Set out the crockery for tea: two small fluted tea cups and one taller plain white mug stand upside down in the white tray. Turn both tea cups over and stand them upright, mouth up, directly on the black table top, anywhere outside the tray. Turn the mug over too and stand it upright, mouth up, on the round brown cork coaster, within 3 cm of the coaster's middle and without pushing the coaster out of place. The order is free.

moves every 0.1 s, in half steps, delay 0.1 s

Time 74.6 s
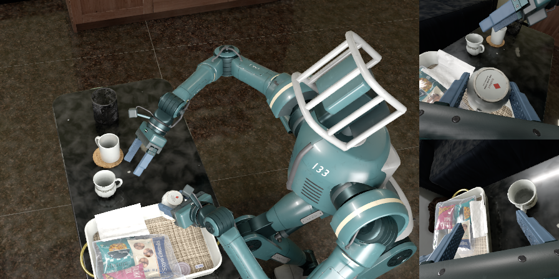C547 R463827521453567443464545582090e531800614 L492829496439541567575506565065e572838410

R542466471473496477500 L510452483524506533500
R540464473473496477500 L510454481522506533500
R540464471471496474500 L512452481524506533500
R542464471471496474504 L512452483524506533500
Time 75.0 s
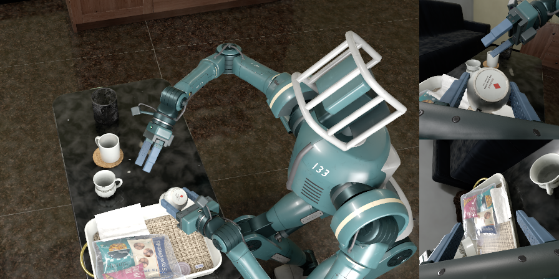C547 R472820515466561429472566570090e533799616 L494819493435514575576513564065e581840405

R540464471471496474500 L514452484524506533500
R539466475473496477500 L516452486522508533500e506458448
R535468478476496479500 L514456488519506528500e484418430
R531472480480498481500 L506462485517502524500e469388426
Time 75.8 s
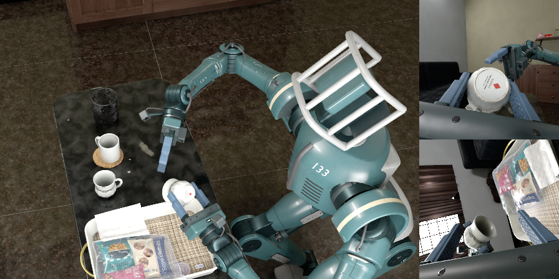C547 R487806505486538409495592539094e535800617 L499801485444466576572524565065e578816386

R539460475473496475500 L517450480524506531500
R539462475473496475500 L519452480524506531500
R539462475471496476500 L517458480523506529500
R537462476471496476500 L512468485515504522500
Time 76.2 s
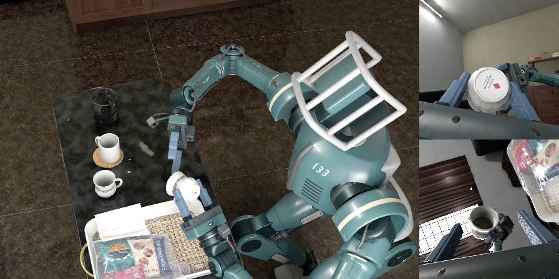C547 R495798499493521402512597520094e536802617 L503792480458442570569529566065e576815387

R533464478474496479500 L507480491510502513500
R524474483482498484500 L502490496505500507500
R515486490489498491500
hold
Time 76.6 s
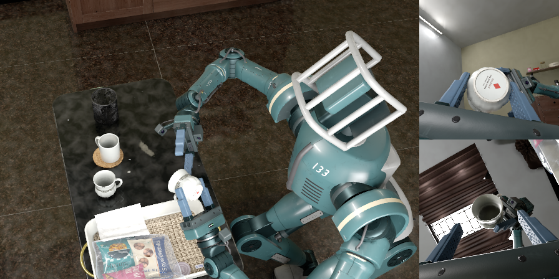C547 R501792496497507400523597507094e536805616 L504789479462437567568531567065e576816388

hold
hold
R500500484
R500502468
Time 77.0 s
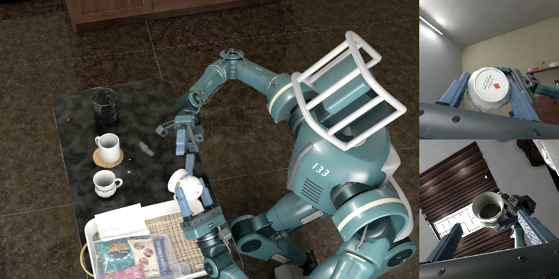C547 R501792495497507400524597506094e535805615 L504789479462437567568531567065e576816388

R498504447
R497506437
R497506437
R498504447498500500500
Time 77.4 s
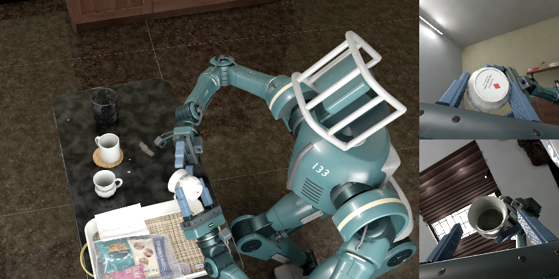C547 R500793483497507400523597506094e526806607 L504789479462437567568530567065e576816388

R500502466
R500502484
hold
hold
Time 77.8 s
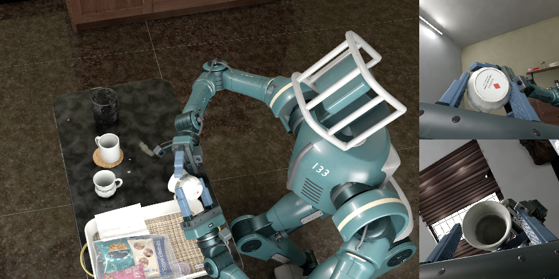C547 R500794478497506400524597505094e523807603 L504789479462437567568530567065e576816388

R500500500502500500460
R500500500500500500460
R500500498500500500460
R500500498500500500460
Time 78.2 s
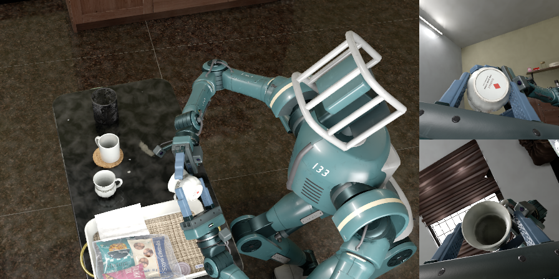C547 R500794478497507400524597506074e523806603 L504789479462437567568530567065e576816388

R500500500500500500460
R500502500500500500460
R500502500500500500490
R500500500500500500490
R500500500500500500490
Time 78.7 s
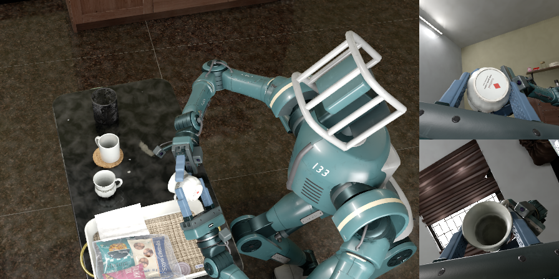C547 R500794478497506400523597506065e523806603 L504789479462437568568531567065e576816388

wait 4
L502500500500500500521
hold
hold
hold
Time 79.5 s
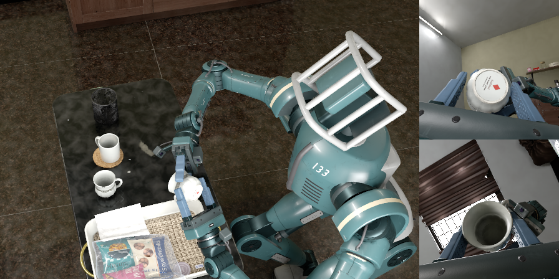C547 R500794478497507400523597506065e523806603 L504789479462437567568531567083e576816388

hold
hold
R500498502 L503506494
R497496506 L508514483
R492496517503500504500 L516528470
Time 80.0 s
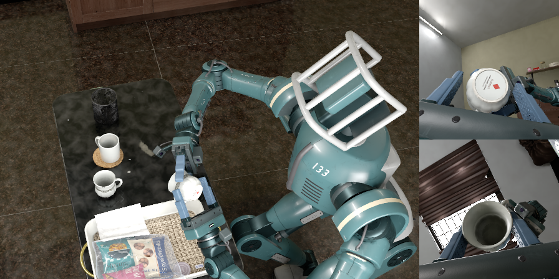C547 R500794478497507400523597506065e523806603 L505790478462437568568531567086e577816387

R482500532511500511500 L523540458
R477512540516500516500 L528548451
R475528541521500523500 L531550447
R475542539525500527500 L528548451
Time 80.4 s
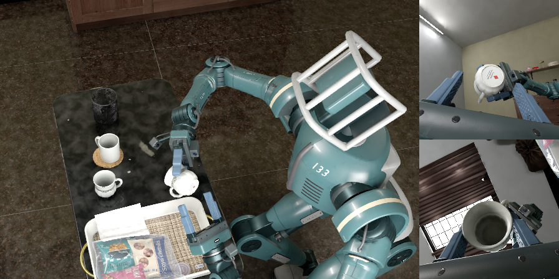C547 R497795484496515401515598514065e526804608 L510798469462437567568530567086e585816382

R477546540527500529500 L523542456
R477546538527500527500 L516530468
R477546538527500527500 L510518481
R475546537525500527500 L505506493
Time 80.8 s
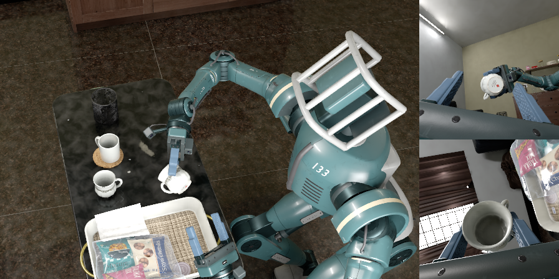C547 R492805493492532406494594533065e529801612 L514806461462437567568530567086e590816380

R475546537525502529500
R477548538527502529500 L500500500
R477546540527500527500
R475544539527500527500
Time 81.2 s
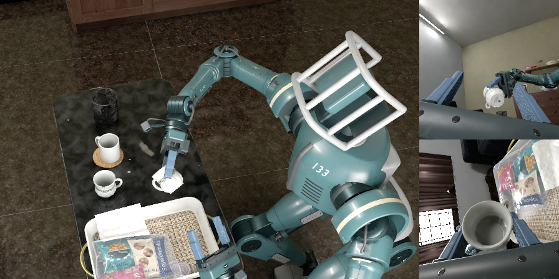C547 R487815501483547413476583550065e532799615 L515807460462437567568530567086e591816380

R475544539527500527500
R477544538527500527500
R475544539525500527500
R475542539525500529500
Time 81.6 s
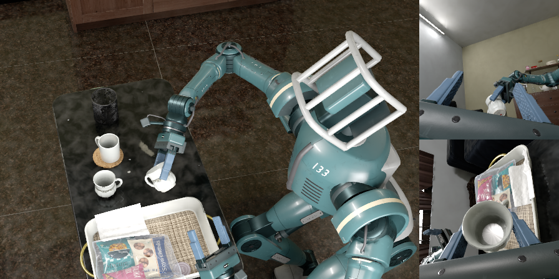C547 R481824509472558424461566564065e534798617 L515807461462437567568530567086e591816380

R475542539527500529500
R477542540527500527500
R475542541525500527500
R475542541525500527500
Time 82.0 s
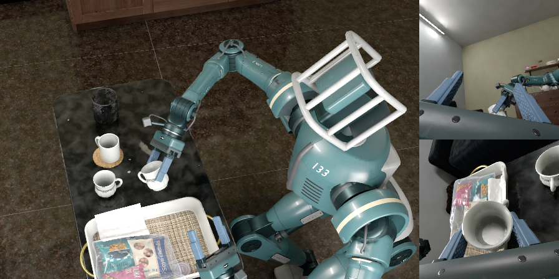C547 R476833518460565435449543575065e536797619 L515807461462437567568530567086e591816380

R475542539527502529500
R475544539527502529500
R475552539527500527500
R478560536523500523500
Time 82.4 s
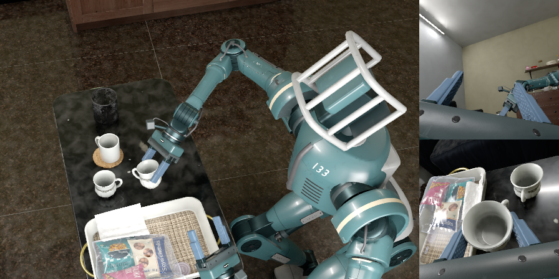C547 R471843526446566448443517580065e538799620 L515807461462437567568530567086e591816380

R483566528518500520500e500514496
R490562519510500513500
R495546507505500507500
R500530502
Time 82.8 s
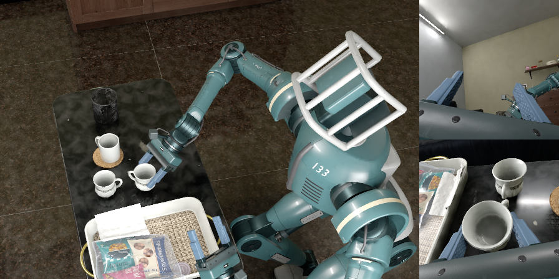C547 R467855531438564455442500581065e538802619 L515807461462437567568530567086e591816380

R500514500
hold
hold
R500504502500500498525
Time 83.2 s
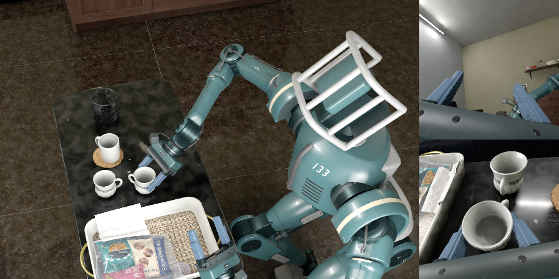C547 R467857531437563455442499581065e538803619 L515806461462437567568530567086e591816380

R500502502
hold
R500496500
R509484505
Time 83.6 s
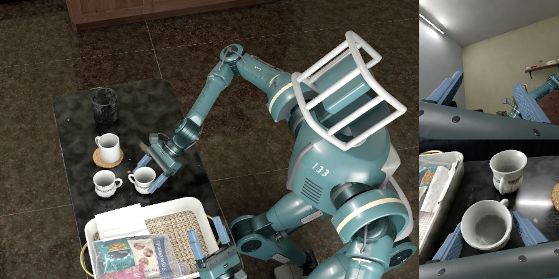C547 R467858531437564455442500581087e538803619 L515807461462437567568530567086e591816380

R519470512
R530450522
R537438527
R541430529
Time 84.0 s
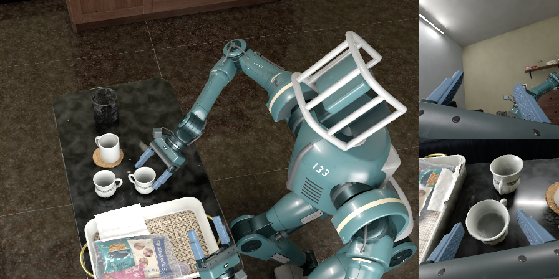C547 R472850535437564456442500581090e544795623 L515807461462437567568530567086e591816380

R541430529500500500520
R541430527
R539436525
R528454519
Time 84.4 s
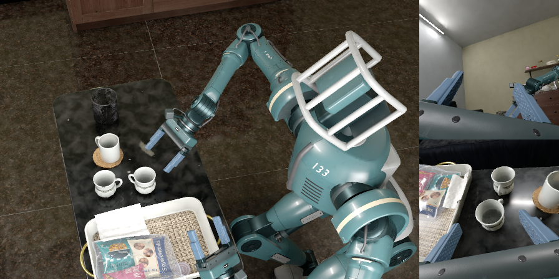C547 R481835541437564456442499581107e554784629 L515807461462437567568530567086e591816380

R515474512
R505488505
hold
hold
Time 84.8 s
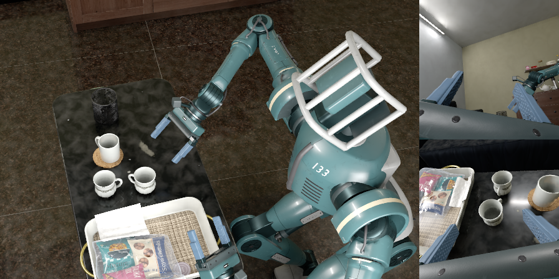C547 R484830543437564456442500581110e557781630 L515807461462437567568530567086e591816380

hold
hold
hold
hold
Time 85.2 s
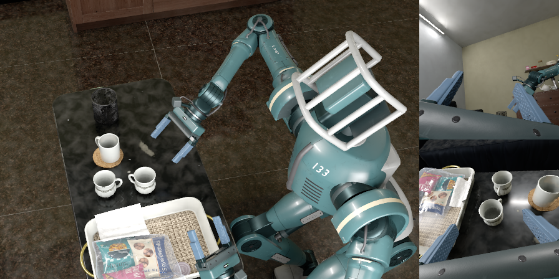C547 R484830543437564456442500581110e557781630 L515807461462437567568530567086e591816380

hold
hold
hold
hold
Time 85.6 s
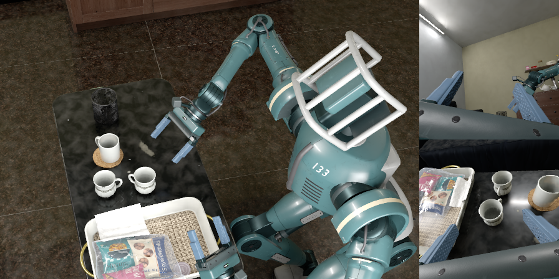C547 R483830543437564456442500581110e557781630 L515807461462437567568530567086e591816380

done
